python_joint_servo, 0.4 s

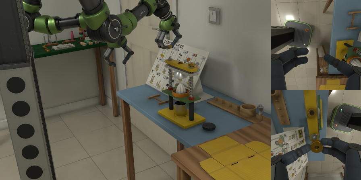R joints -41 23 82 -15 -68 -157, 543 141 336, 0 0 -100, -95 -31 0, 21, tips 0 -19 129, 12 18 130, -12 20 130. L joints -27 -34 130 -24 -64 -141, 303 156 282, 0 0 -100, 99 13 0, 34, tips 0 27 130, 12 -25 131, -12 -25 131. Torso joints 837. Base. Camera 59 -1288 732, 20 91 -37, 97 -24 -7
right.servo_j([-0.711, 0.396, 1.439, -0.271, -1.190, -2.732])
right.gripper.move(0.021)
right.move_thumb(0.000, -0.019, 0.129)
right.move_index(0.012, 0.018, 0.130)
right.move_middle(-0.012, 0.020, 0.130)
left.servo_j([-0.468, -0.585, 2.266, -0.420, -1.110, -2.468])
left.gripper.move(0.034)
left.move_thumb(0.000, 0.027, 0.130)
left.move_index(0.012, -0.025, 0.131)
left.move_middle(-0.012, -0.025, 0.131)
torso.move(0.837)
base.move(0.000, 0.000, 0.000)

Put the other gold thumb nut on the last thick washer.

right.servo_j([-0.708, 0.409, 1.401, -0.259, -1.156, -2.743])
right.gripper.move(0.006)
right.move_thumb(0.000, -0.015, 0.127)
right.move_index(0.012, 0.015, 0.129)
right.move_middle(-0.012, 0.015, 0.129)
left.servo_j([-0.468, -0.586, 2.267, -0.419, -1.109, -2.468])
left.move_thumb(0.000, 0.026, 0.130)
left.move_index(0.012, -0.025, 0.130)
